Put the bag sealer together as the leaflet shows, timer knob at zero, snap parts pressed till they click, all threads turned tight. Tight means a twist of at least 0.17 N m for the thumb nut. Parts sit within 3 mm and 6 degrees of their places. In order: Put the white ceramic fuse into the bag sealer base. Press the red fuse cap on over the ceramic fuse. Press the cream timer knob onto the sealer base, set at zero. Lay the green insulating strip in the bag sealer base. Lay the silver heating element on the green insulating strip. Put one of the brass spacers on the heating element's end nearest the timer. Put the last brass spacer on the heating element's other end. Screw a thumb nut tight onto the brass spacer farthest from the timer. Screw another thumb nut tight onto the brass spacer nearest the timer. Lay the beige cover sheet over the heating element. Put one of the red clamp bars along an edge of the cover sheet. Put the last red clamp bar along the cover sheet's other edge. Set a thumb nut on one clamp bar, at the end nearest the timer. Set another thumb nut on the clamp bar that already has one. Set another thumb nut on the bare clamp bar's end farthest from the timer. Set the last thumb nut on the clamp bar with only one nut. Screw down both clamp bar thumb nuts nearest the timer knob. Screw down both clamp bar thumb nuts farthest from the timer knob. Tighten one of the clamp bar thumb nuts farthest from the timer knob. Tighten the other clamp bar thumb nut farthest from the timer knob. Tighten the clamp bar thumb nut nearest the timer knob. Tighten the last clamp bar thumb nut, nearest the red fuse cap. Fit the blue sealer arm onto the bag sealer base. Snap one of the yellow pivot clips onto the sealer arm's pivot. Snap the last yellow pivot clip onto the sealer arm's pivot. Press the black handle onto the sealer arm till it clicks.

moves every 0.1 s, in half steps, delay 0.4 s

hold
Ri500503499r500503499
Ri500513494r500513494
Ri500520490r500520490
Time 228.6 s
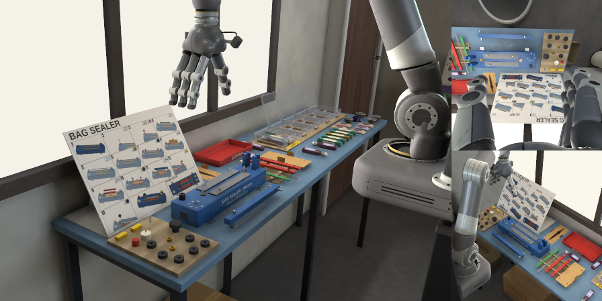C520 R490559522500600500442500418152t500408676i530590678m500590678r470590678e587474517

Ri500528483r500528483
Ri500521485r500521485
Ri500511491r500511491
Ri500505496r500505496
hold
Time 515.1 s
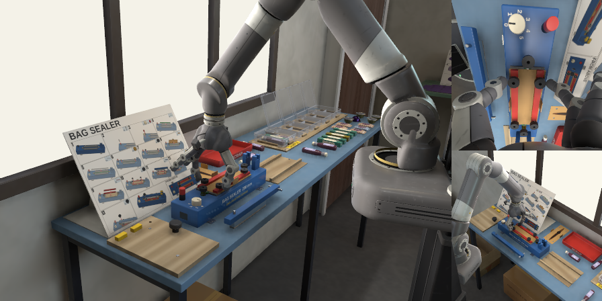C520 R495629543498600501416498555079t500449676i530625657m500551678r470625657e554486509

R502474503t500499500m500501500
R514468522
R531474545t500499500
R549486573
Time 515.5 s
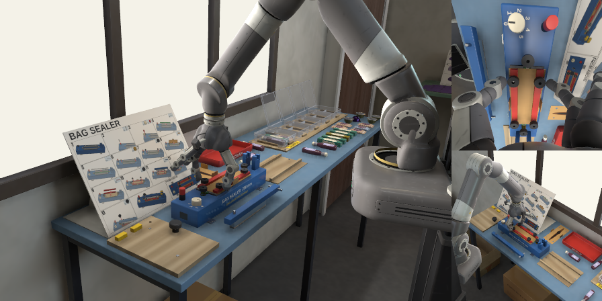C520 R495628543498600501417498555081t500447676i530625657m500551678r470625657e554486509

R561498592
R563502595
R557504587
R540506560
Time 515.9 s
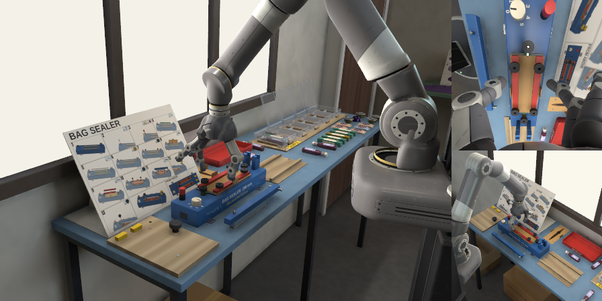C520 R499622550498600501416498555082t500446676i530625657m500551678r470625657e558484510

R523510533
R509514514
R502518503
R500522500
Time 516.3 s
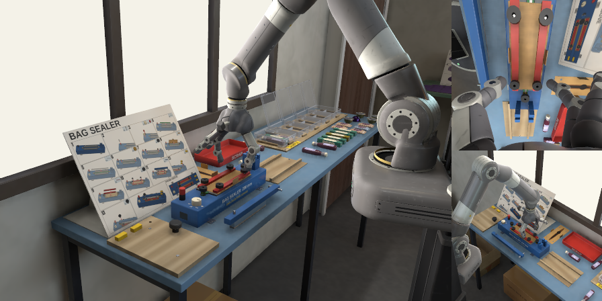C520 R513623570498600500416498555082t500446676i530625657m500551678r470625657e564484521

R500522500
R500512500
hold
hold
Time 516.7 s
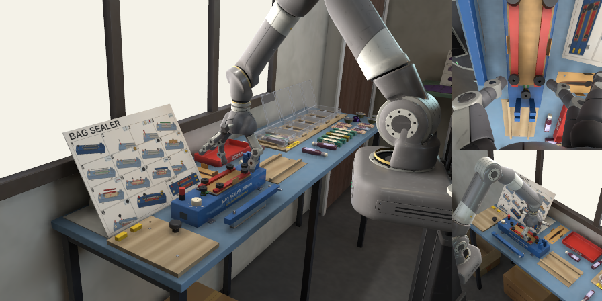C520 R514626572498600501416498555082t500446676i530625657m500551678r470625657e563485523

hold
R488500484t500501500m500499500
R481500467
R497500466
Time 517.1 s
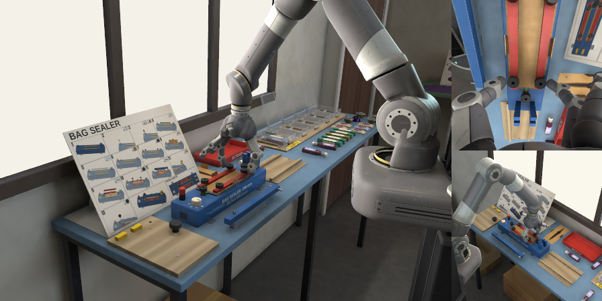C520 R514629572498600501416498555082t500446676i530625657m500551678r470625657e562487524

R518500479
R522500512
R516500537
R527502542m500499500
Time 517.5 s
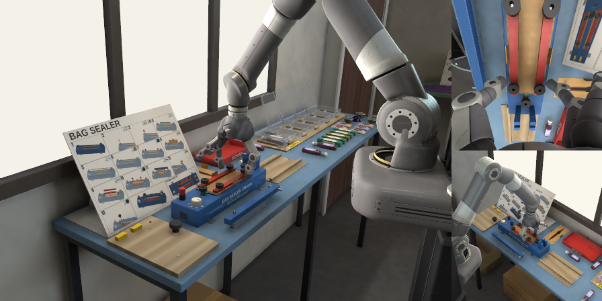C520 R512629567498600501416498555081t500447676i530625657m500551678r470625657e561486521

R537502536m500496500
R505500535m500493500
R464500532m500493500
R460502504m500498500
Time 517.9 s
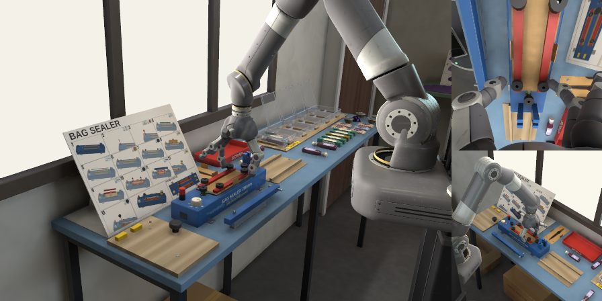C520 R515629571498600501416498554085t500447676i530625657m500555678r470625657e563485522

R478500469
R472496456t500502500m500501500
R462498463
R493502467t500505500
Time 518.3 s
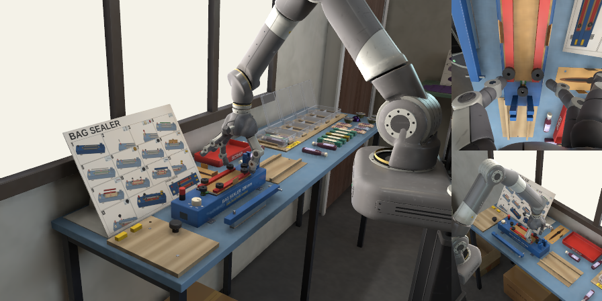C520 R514629578498600501416498555081t500446676i530625657m500550678r470625657e562488527

R536500468t500506500
R543498497t500502500
R524498530
R525502543
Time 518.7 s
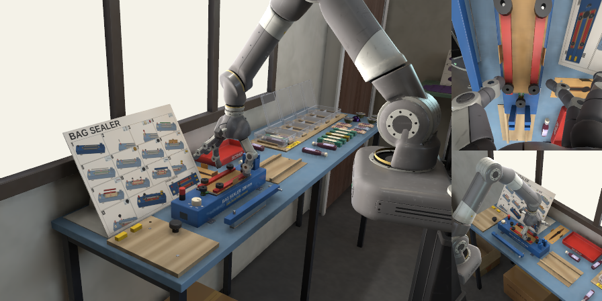C520 R509629570498600501416498555083t500444676i530625657m500551678r470625657e559488523

R536500539m500496500
R505500535m500493500
R464500532m500493500
R459502502m500498500
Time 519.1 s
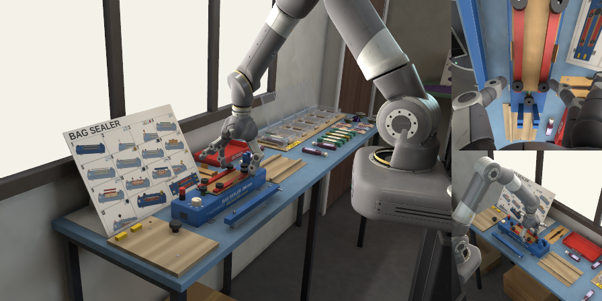C520 R515629570498600501416498554085t500447676i530625657m500555678r470625657e563485522

R478500469
R472498456t500501500m500501500
R462500463t500503500
R495500465t500505500
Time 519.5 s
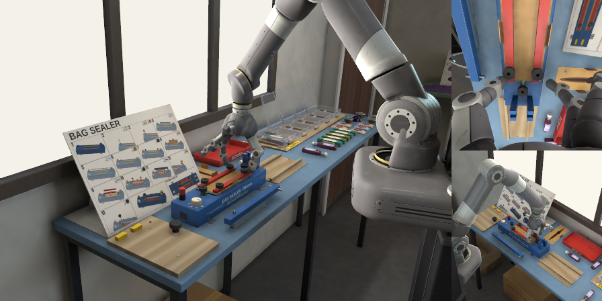C520 R514629578498600501416498555080t500447676i530625657m500550678r470625657e562488527

R536498468t500506500
R541498498t500502500
R522500531
R527504542
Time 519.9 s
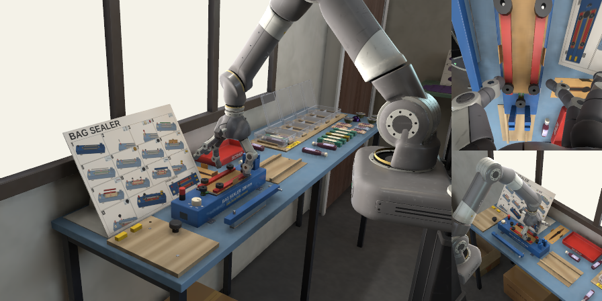C520 R510629569499600501416499555082t500445676i530625657m500551678r470625657e560487522

R537500536
R505498535m500493500
R462500533m500492500
R460502504m500498500
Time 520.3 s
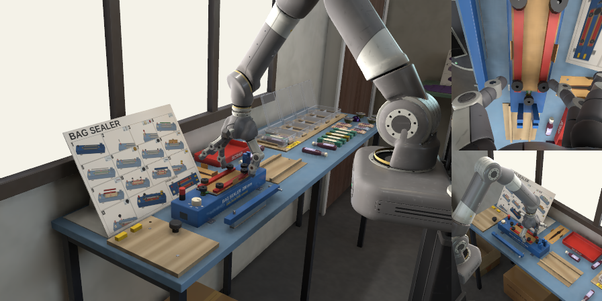C520 R515629571498600501416498554085t500447676i530625657m500555678r470625657e563485522

R478502469
R472498456m500501500
R462500463
R495500465t500505500
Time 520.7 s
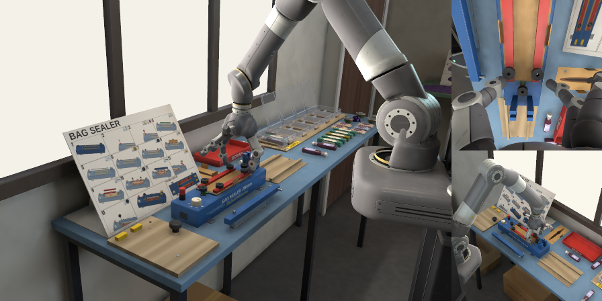C520 R514629578498600501416498555080t500447676i530625657m500550678r470625657e562488527

R536498468t500506500
R541498498t500502500
R522500531
R527502542
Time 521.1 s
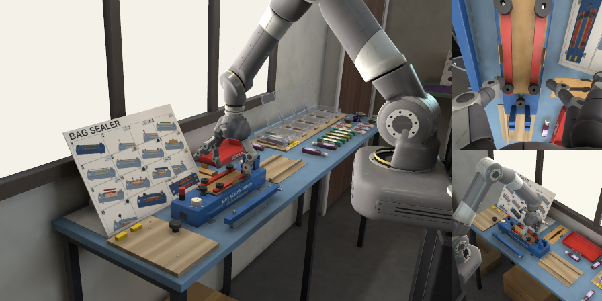C520 R509629570499600501416498555083t500444676i530625657m500550678r470625657e559488523

R537500536
R505498535m500493500
R462500533m500492500
R460504504m500498500
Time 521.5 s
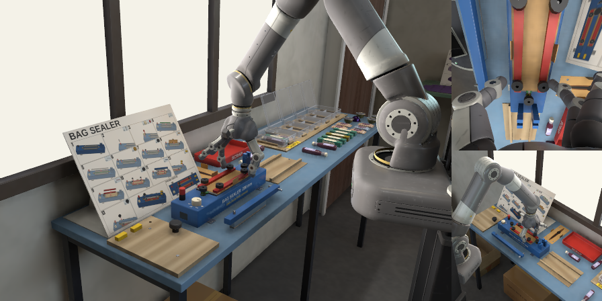C520 R515629571498600501416498554084t500447676i530625657m500555678r470625657e563485522

R478502469
R472498456t500501500m500501500
R462500463t500503500
R495500465t500505500m500501500
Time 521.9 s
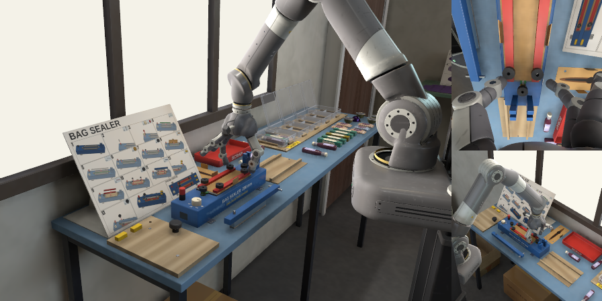C520 R514629578498600501416498555080t500447676i530625657m500550678r470625657e562488527

R536498468t500506500
R540498496t500503500
R522500531t500501500
R527502542t500499500
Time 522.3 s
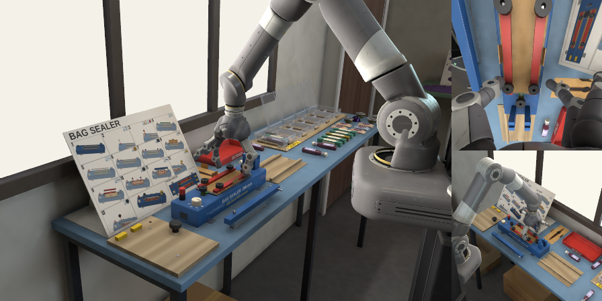C520 R509629570499600501416498555083t500444676i530625657m500550678r470625657e559488523

R538500538
R505498535m500493500
R462500533
R459502502m500498500
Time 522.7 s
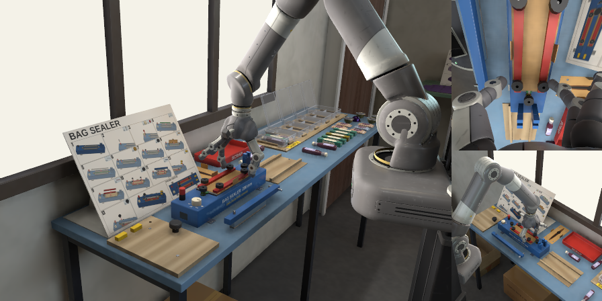C520 R515629571498600501416498554084t500447676i530625657m500555678r470625657e563485522

R478502469
R473498458t500502500m500501500
R462500463t500504500
R495500465t500506500
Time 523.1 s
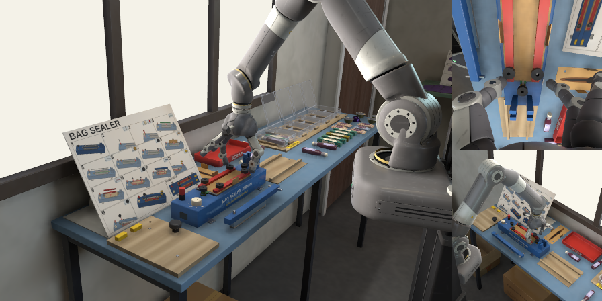C520 R514629578498600501416498555081t500446676i530625657m500550678r470625657e562488527

R536498468
R541498498t500502500
R522500531
R527502542
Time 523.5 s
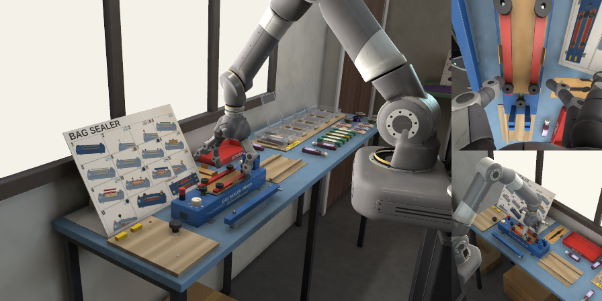C520 R510629569499600501416499555082t500445676i530625657m500551678r470625657e560487522

R537500536t500499500m500496500
R505498535m500493500
R462500533m500492499
R459504502m500498500
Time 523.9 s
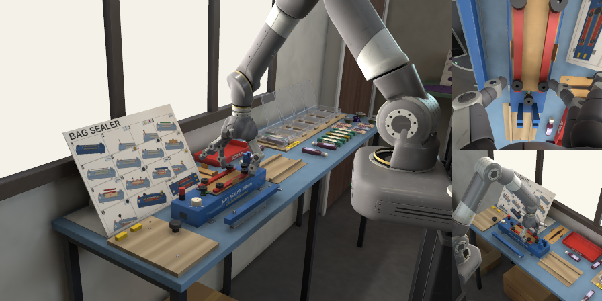C520 R515629571498600501416498554085t500447676i530625657m500555678r470625657e563485523

R481502470m500501500
R493498467t500502500
hold
Rt500504500
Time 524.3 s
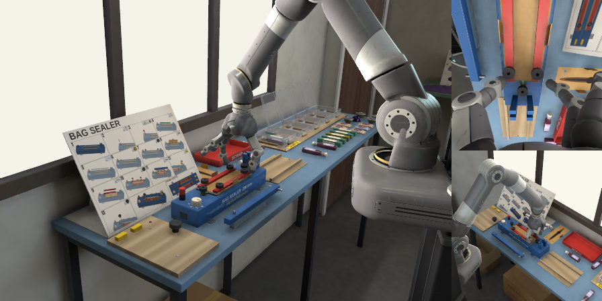C520 R514629578498600501416498555080t500446676i530625657m500549678r470625657e562488527

Rt500505500
R494498499
R477500491t500506500
R467500478
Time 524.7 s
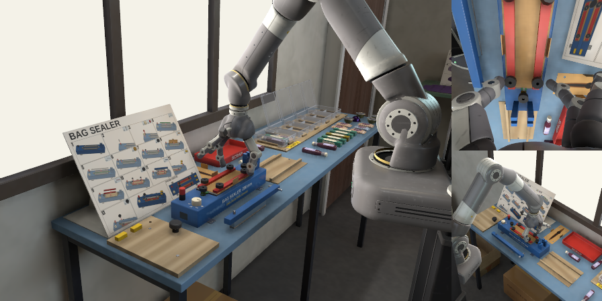C520 R513629573499600501416498555084t500444676i530625657m500551678r470625657e561487524

R496500467t500508500
R534500467t500508500
R541498498t500502500
R525498532t500498500
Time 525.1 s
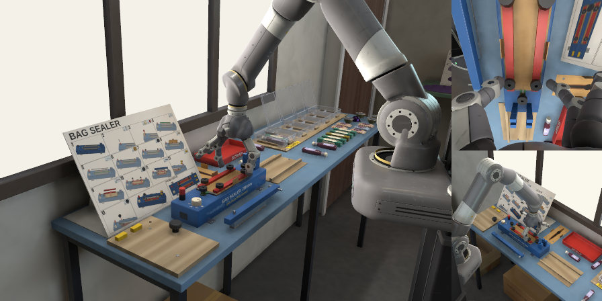C520 R511629571499600500416499555084t500443676i530625657m500551678r470625657e560488524

R527502542t500497500
R535500537m500495500
R504498536t500498500m500493500
R464500532m500492500
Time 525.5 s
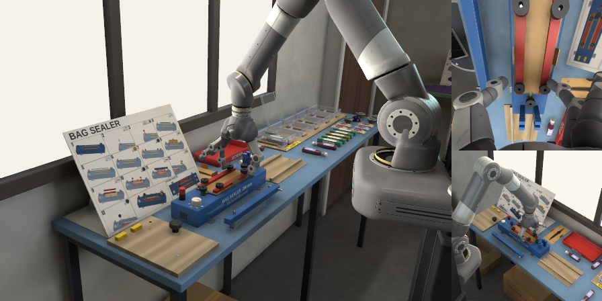C520 R515628568498600501416498554081t500450676i530625657m500554678r470625657e562485521

R459502502m500498500
R478502469
R473498458m500501500
R462498463t500504500
